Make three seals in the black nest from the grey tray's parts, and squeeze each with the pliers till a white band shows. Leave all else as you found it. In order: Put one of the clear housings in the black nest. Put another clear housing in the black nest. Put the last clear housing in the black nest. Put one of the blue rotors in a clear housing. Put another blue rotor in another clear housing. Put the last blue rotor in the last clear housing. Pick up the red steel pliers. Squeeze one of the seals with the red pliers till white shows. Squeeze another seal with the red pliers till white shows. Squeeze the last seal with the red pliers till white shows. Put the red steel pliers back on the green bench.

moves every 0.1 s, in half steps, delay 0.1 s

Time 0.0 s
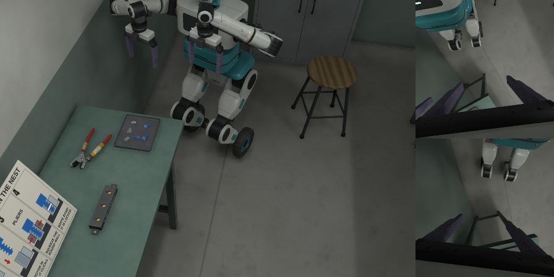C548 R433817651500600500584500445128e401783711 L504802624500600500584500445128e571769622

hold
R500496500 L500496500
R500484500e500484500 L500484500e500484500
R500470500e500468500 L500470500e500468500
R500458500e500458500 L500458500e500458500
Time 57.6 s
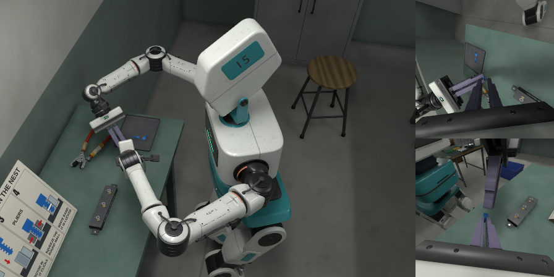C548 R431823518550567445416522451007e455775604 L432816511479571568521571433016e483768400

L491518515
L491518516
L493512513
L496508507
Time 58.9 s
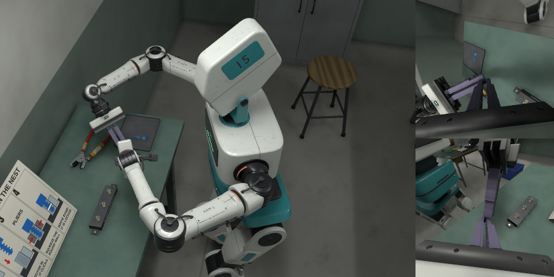C548 R431823518550567445416522451007e455775604 L430820515479571568521571433003e480769403

hold
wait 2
R500498500500500500514
R500498500500500500509
hold
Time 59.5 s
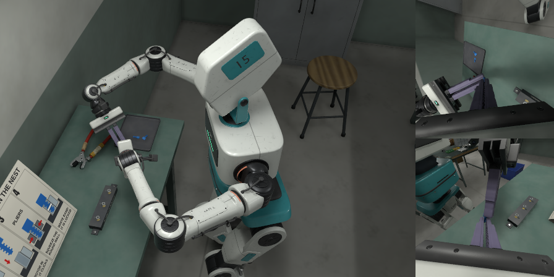C548 R431823518550567445416522451007e455775604 L430820515479570568521571433002e480769403

hold
R495494507 L501504494498502500500
R487480516 L506514483494502501500
R484478531500494508500 L499518473485506501500
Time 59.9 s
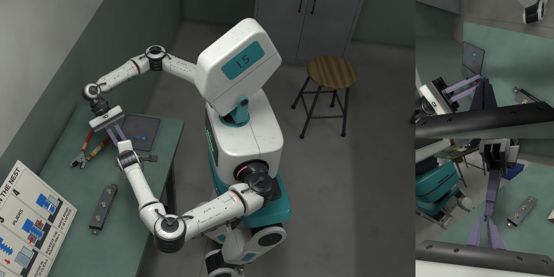C548 R430822519550567445416522451016e455775604 L430821514479571567521570432002e481769403

R487494546504486523500 L486514471475512501500
R493512556505478534500 L476508469467516502500
R496522558509472538500 L470506465463516503500
R498526559511468539500 L469508463461518500500
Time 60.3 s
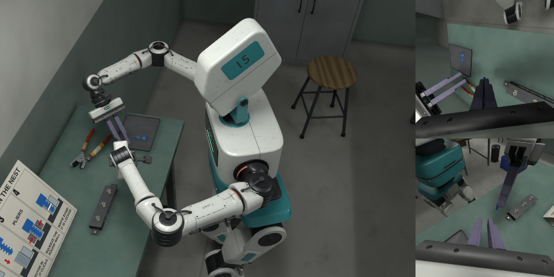C548 R428822530542577453420508441016e457773608 L427824507484583553513555418002e479766407

R500526559511468537500 L471508463462520498500
R500528559513466535500 L471508463464520499500
R501528557513464535500e525488527 L469510463464520499500
R501526555516464534500 L469512461464520497500
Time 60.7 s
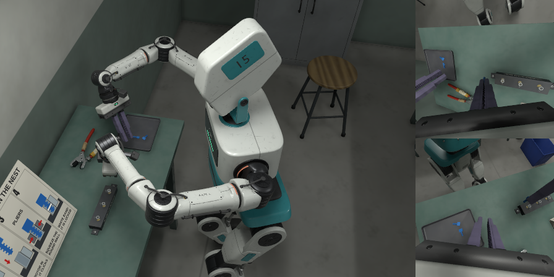C548 R428828542528591469437493422016e462771614 L420826499492595530500530405002e474761419

R501526557518464530500 L469510463464520495500
R501526557519464528500 L472514466466520495500
R501524557519464526500 L475520473473516494500
R502524551520466524500 L484526480482510496500
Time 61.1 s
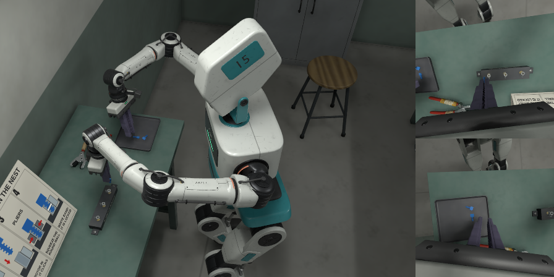C548 R428834555511598487463492407016e468770620 L414829491499600506485506401002e470760434

R502528543519470518500 L494530491492506498500
R502532531514480511500 L498526498
R501532516507490505500 L500518502
R501526506 L500510502
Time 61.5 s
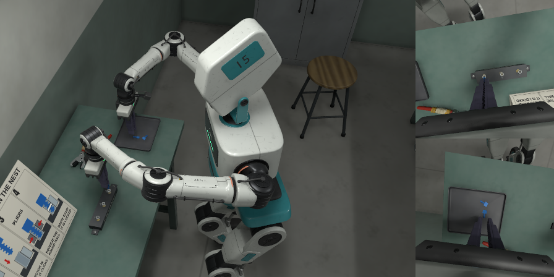C548 R428840563501600500482500402016e472771624 L412834489500600500482500402002e469763440

R500518500 L500504500
R500510500
R500504500
hold
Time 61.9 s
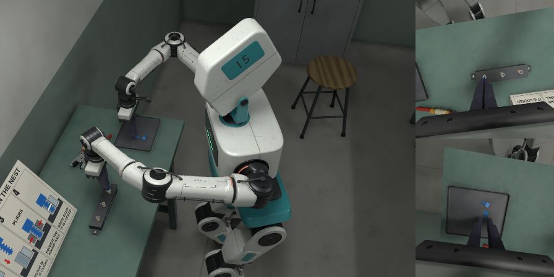C548 R428843563500600500482500402016e472773624 L412835489500600500482500402002e469763440

hold
R498510498 L500502500
R498522498 L500506500
R500522500 L500508500
R500518500 L500506500
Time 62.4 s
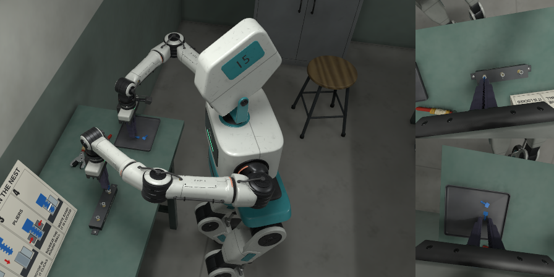C548 R428846563500600500482500402016e472773624 L412836489500600500482500402002e469764440

R500512500 L500506500
R500508500 L500506500
R500504500 L500506500
L500506500
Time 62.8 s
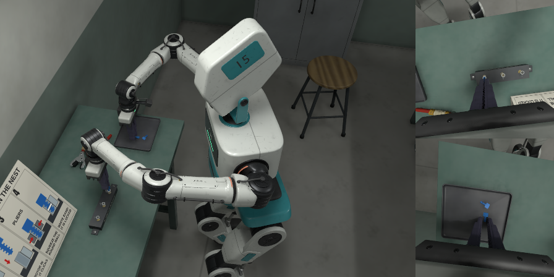C548 R428849563500600500482500402016e472774624 L412837489500600500482501402002e469764440

hold
hold
R500500500500500500484
hold
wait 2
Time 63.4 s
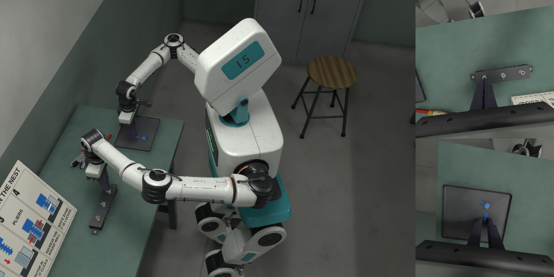C548 R428849563500600500482500402016e472774624 L412838489500600500482501402002e469765440

hold
hold
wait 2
L500506500
L500510502
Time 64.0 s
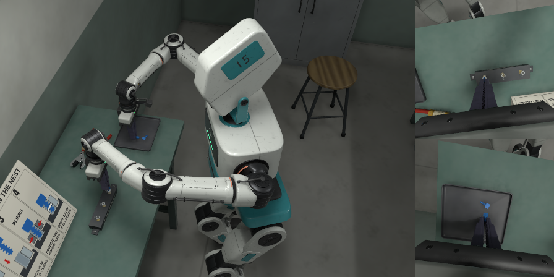C548 R428849563500600500482500402007e472774624 L412838489500600500482500402002e469765440

L500512500
L498512500
L498512500
L500510500
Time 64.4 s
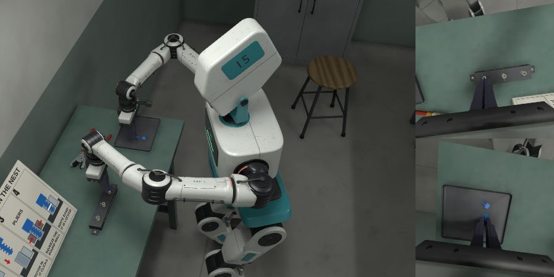C548 R428849563500600500482500402007e472774624 L412840489500600500482500402002e468766440

hold
hold
L500506500500500500514
hold
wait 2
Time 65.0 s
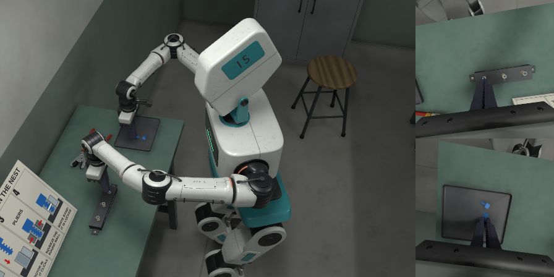C548 R428849563500600500482500402007e472774624 L412841489500600500482500402002e468766440

hold
hold
R500490500 L500488500
R500472500 L500468500
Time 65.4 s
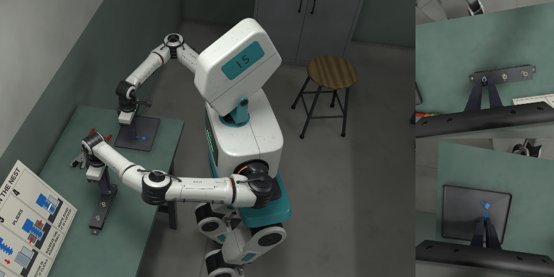C548 R428849563500600500482500402007e472774624 L412841489500600500482500402016e468767440

R500458490495508497500 L505452505505496503500
R502454472490518490500e490482490 L515448515513490505500e509464465
R503460454486526481500e479482482 L524454525524484505500
R503470444482532476500 L526464532531480506500
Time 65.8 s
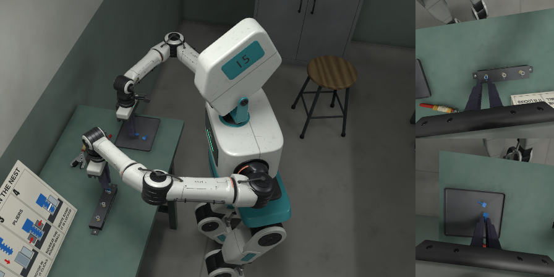C548 R428841561503600496476497403007e471772623 L414833491498600505485505401016e470761436

R504476440481536474500 L530472535536478505500
R506478438481536472500 L532472535538478506500
R504478440481536472500 L532474533538480504500
R504478440484536470500 L530474533536480501500
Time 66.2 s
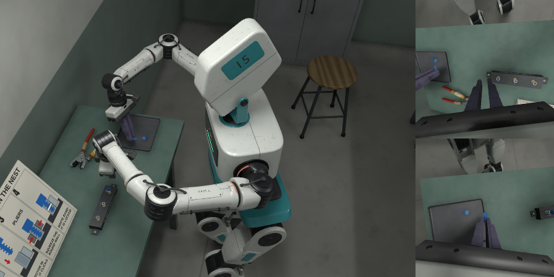C548 R429835548520596480450492414007e466771618 L420825498490595529500529404016e474759420

R504478440486534469500 L528476534537480499500
R504476442486532467500 L527474536539482500500
R504476442487532465500 L528476532535484499500
R504478442489530463500 L525480527531488498500
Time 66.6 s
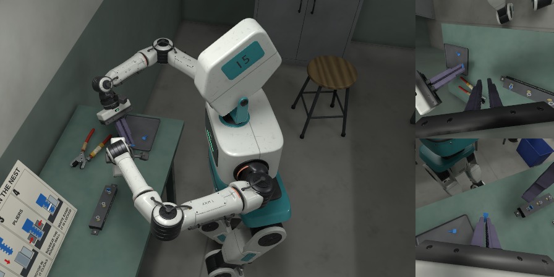C548 R430830535534586463428498430007e461773612 L426820506483583552513555417016e479763407

R502482447493526466500e479504471 L520484522525490497500
R501484453494522470500 L513490515517494497500
R499486463494516478500 L508494510511496498500
R501490476497510485500 L505498505506498499500
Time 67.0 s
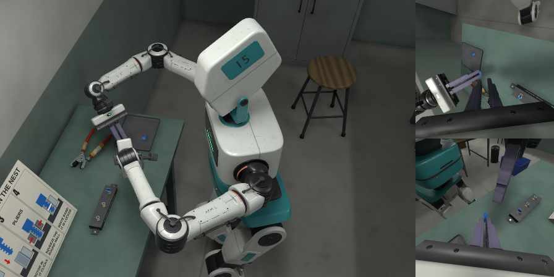C548 R431825523546573450417515446007e456774606 L431816510479573565520569430016e482767401

R501494484498508489500 L502498502
R500496490499506494500 L500498500502500500500
R499498494498502498500
R500498498
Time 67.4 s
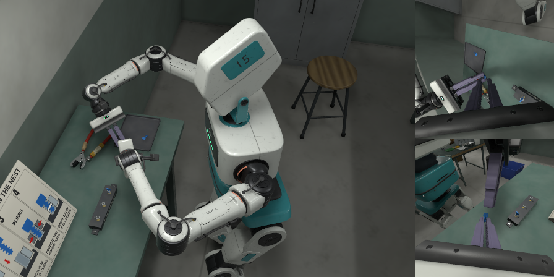C548 R431824519549568445416521451007e455776604 L431815511479571567521571433016e483767400

hold
hold
hold
L495510507
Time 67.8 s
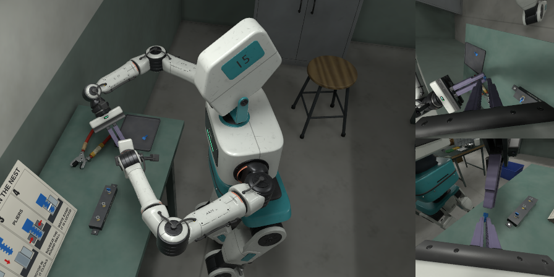C548 R431824519549567445416521451007e455776604 L431815511479571568521571433016e483768400

L491520515e489502516
L493522517
L495514515
L496510509
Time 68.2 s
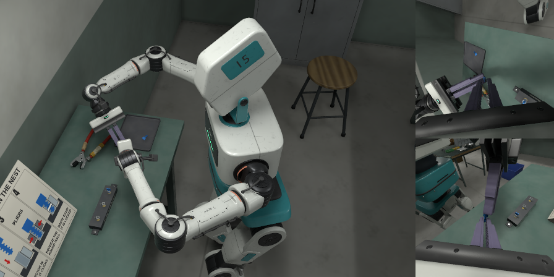C548 R431824519549567445416521451007e455776604 L430819514479571568521571433016e481768402

L497506505
hold
hold
L500500500500500500484
hold
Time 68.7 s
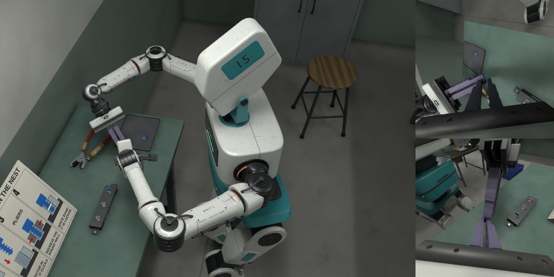C548 R431824519549567445416521451007e455776604 L429820515479571568521571433016e480769404

hold
hold
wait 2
R500500500500500500515
R500500500500500500509
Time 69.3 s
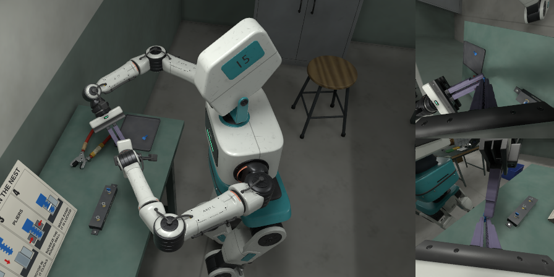C548 R431824519549567445416521450007e455776604 L429820515479571568521571433002e480769404

hold
hold
hold
hold
hold
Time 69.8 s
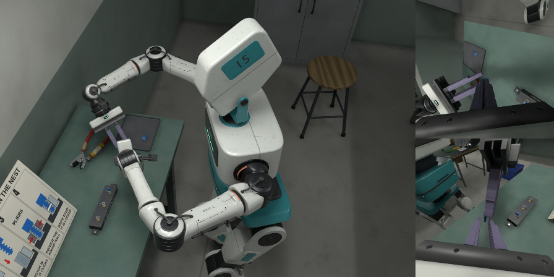C548 R431824519549567445416521450022e455776604 L429820515479571568521571433002e480769404

R500500500500500500504
hold
hold
R495492505 L503506495498500500500
R484478517 L506516481494502501500
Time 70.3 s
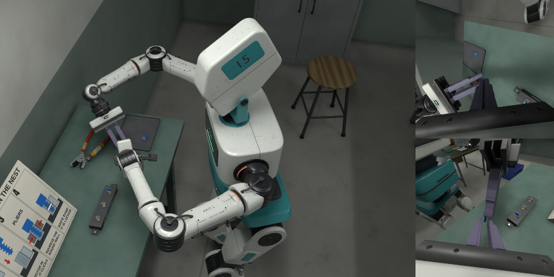C548 R431824519549567445416521450016e455776604 L430820515479571567521571433002e480769404

R485478532510506500500 L499518465485506501500
R497494546525516499500 L485514452475512501500
R509512557535524501500 L474510446467516502500
R514522560540530502500 L467510442463516501500
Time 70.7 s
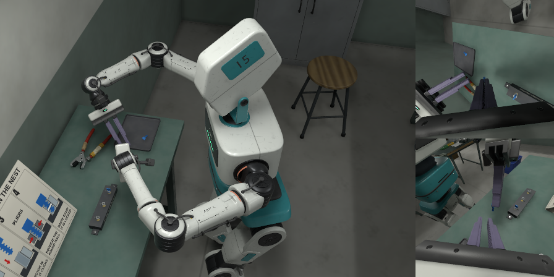C548 R429821527545573449412527460016e456773607 L428824506482579558516561422002e481768403

R519524559542532504500 L466510438461518500500
R521524559540534506500 L464510436461520500500
R523524560537536507500 L464510436462520498500
R521524559537538507500e540482537 L464510438462520496500
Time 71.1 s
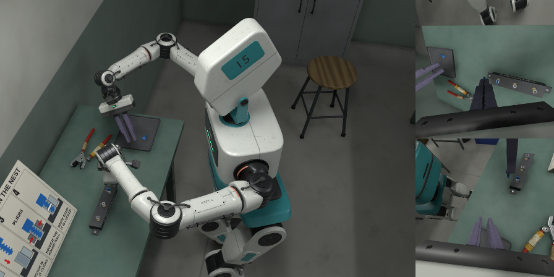C548 R433826540531588464405530493016e464768616 L420826493489593536503537407002e477763411

R521524559537538509500 L463510440462520496500
R521524559535538511500 L465510440464520495500
R521524559532540513500 L470512447469520494500
R521526559530540514500 L475518454473516494500
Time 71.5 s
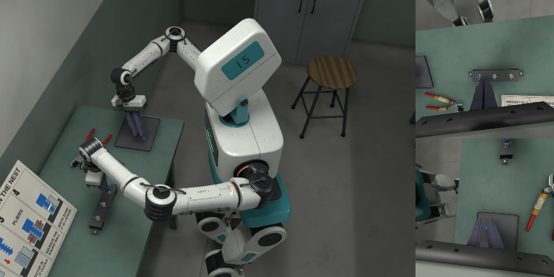C548 R438832553515597482406520528016e472766623 L413828480497599511489511401002e473760422

R520528555525536515500 L482526468480512496500
R517532548522532515500 L493528486
R512532533516522511500 L498524498
R507530516507510505500 L500518500
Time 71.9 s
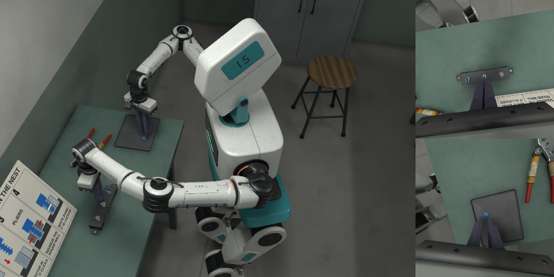C548 R442838564501600498416502554016e480768629 L410833474501600500482500402002e470762430

R501526504502504500500 L500510500
R500518502 L500504500
R500510500
hold
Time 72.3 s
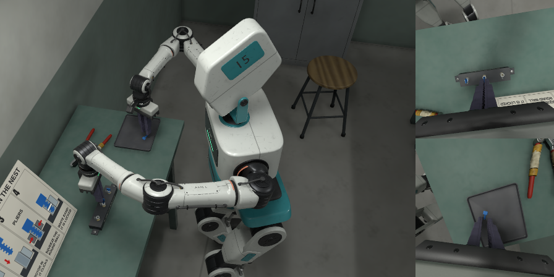C548 R442843565500600500417500556016e480769630 L410835474500600500482500402002e470764430

hold
hold
R498512500500498500500 L498500502498500500500
R498522498500496500500 L496502501
R500524498 L498504502
